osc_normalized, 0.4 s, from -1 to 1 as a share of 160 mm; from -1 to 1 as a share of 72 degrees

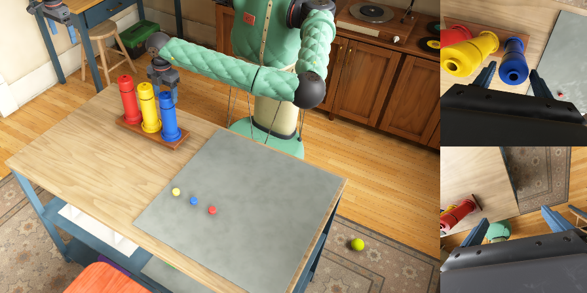R 781 -496 327, 0 0 -100, 0 -100 0, 110. L 734 -13 216, 1 0 -100, -5 100 0, 70. Base. Camera 1510 827 1080, -56 -43 -71, -60 80 -1

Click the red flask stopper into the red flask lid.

[-0.003, -0.001, 0.001, 0.000, 0.000, 0.000, -1.00, 0.151, 0.107, 0.285, -0.001, -0.001, 0.114, 0.24, 0.000, 0.000, 0.000]
